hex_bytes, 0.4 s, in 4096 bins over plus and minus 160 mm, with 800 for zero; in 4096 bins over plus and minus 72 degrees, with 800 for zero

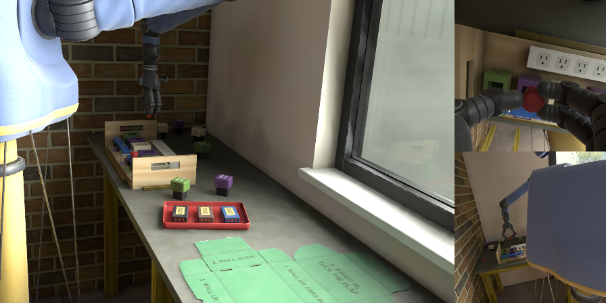R -304 479 2138, -1 100 0, 50 1 -87, 14, tips 0 -19 158, 15 17 160, -15 19 160. Base. Camera 1518, 2 28 96, 100 -6 0

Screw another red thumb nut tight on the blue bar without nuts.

74C81E8907FE7FB771FFF800800800800800800800800800800800800
